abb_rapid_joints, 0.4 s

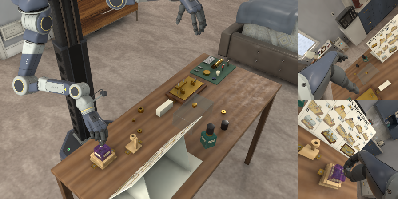R joints 69 28 -92 99 0 -59 30, 520 -218 120, 16 -13 -98, 99 1 16, 4, tips 15 37 124, 25 55 125, 6 58 125, -10 43 56, -22 42 51. L joints 51 97 -52 89 73 -98 34, 534 257 512, 0 0 -100, -100 0 0, 96, tips 15 12 123, 21 -106 124, 4 -106 125, -13 -107 122, -28 -104 102. Torso joints 677. Base. Camera 1296 -602 1091, -57 49 -66, 65 76 0
T_ROB_R: MoveAbsJ [69.0,27.9,-91.6,98.9,-0.4,-58.9,30.2], vmax, fine, tool0;
T_ROB_R: g_MoveTo 4.2;
T_ROB_R: Set_thumb [15.2,37.1,123.9];
T_ROB_R: Set_index [24.5,54.8,125.4];
T_ROB_R: Set_middle [5.7,57.8,125.3];
T_ROB_R: Set_ring [-10.2,42.7,55.9];
T_ROB_R: Set_little [-21.9,42.2,50.7];
T_ROB_L: MoveAbsJ [50.6,96.7,-52.3,89.3,73.0,-98.1,33.6], vmax, fine, tool0;
T_ROB_L: g_MoveTo 96.0;
T_ROB_L: Set_thumb [15.1,12.0,123.1];
T_ROB_L: Set_index [21.1,-105.7,124.2];
T_ROB_L: Set_middle [4.0,-106.2,125.3];
T_ROB_L: Set_ring [-12.5,-106.9,121.5];
T_ROB_L: Set_little [-28.1,-104.4,102.2];
Set_torso [676.6];
Set_base [0.0,0.0,0.0];

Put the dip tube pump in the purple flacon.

T_ROB_R: MoveAbsJ [69.8,27.1,-92.5,97.8,-1.2,-57.4,30.2], vmax, fine, tool0;
T_ROB_R: g_MoveTo 0.0;
T_ROB_R: Set_thumb [14.5,49.3,119.8];
T_ROB_R: Set_index [23.2,50.1,123.6];
T_ROB_R: Set_middle [5.7,49.8,121.3];
T_ROB_R: Set_ring [-10.5,42.2,55.7];
T_ROB_R: Set_little [-21.5,42.2,50.5];
